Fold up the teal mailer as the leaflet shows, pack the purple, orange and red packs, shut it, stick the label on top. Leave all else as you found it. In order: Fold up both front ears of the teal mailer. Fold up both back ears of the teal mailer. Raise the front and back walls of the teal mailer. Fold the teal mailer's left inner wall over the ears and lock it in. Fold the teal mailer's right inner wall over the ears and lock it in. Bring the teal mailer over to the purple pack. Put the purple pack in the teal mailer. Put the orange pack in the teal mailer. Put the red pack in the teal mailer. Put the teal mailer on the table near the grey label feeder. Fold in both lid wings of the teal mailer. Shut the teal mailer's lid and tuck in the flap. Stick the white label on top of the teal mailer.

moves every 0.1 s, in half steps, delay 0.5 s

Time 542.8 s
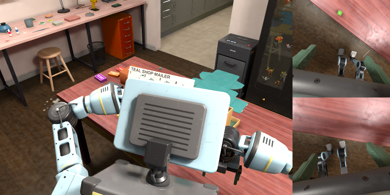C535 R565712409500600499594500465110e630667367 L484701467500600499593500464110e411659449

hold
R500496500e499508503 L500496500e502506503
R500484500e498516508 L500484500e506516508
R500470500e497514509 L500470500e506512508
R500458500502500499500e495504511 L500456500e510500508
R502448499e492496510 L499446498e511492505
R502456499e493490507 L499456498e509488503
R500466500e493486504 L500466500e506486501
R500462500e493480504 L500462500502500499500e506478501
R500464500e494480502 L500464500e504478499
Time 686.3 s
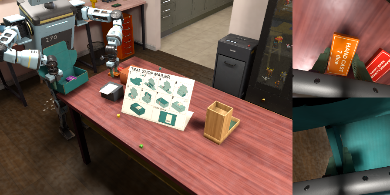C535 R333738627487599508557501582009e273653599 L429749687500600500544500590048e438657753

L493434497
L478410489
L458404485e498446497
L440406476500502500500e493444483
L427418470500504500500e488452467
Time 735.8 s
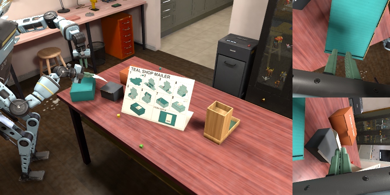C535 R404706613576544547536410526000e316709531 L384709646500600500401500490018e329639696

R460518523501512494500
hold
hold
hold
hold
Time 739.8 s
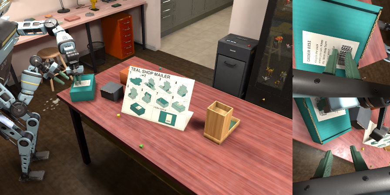C535 R364708600567574506574433507040e298726554 L373731627501600500400501491018e331648685

R504460463500500500529e514492500 L495442518501496502519
R504458463e481506561 L497434531500492500500
R503470472e457512604 L495452542498490501500
R500478476e460504605 L494460552498488501500
R501482480e477496573 L494454559500486500517
R501494487e490498536 L492444571500482500500
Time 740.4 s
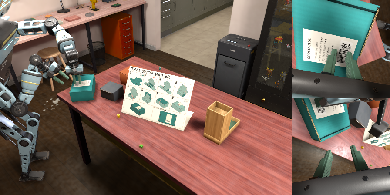C535 R364706597567574506574433507049e299725554 L373727628501600500401501490028e331647685

Re497500509 L491434583501480502519
L492432588501478502500
L493448568500484500500e472468551
L495476532500492500500e486482522
Le497492502
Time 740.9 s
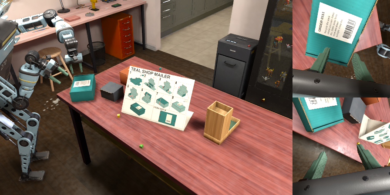C535 R365698590567574507574433507069e293725574 L371713641501600500402501479054e328636698

hold
hold
hold
hold
R498500501
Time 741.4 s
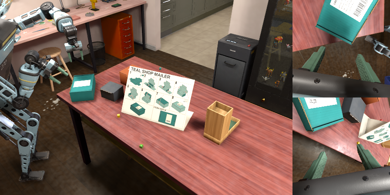C535 R365698590567574506574433507069e293726575 L369700657501600500406501465070e321627714

hold
hold
hold
hold
hold
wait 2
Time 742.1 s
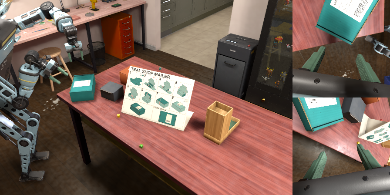C535 R365698590567574506574433507069e293725575 L370700657501600500406501465070e321627713

hold
hold
hold
hold
hold
